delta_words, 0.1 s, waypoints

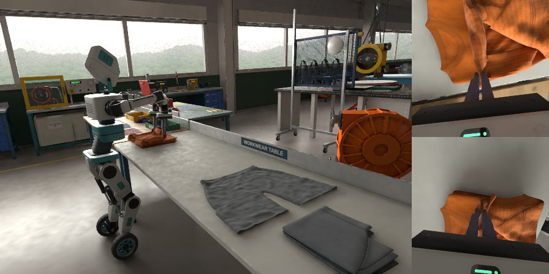R -393 516 2211, -10 99 -7, -84 -12 -53, 10. L -501 516 2380, -11 99 -7, -84 -12 -53, 7. Base. Camera 1417, -1 25 97, 100 5 0

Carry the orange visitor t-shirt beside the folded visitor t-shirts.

R right 10 down 12 away 7 tipright 1 close 3 L right 11 down 12 away 7 tipright 1 close 2 B500500500
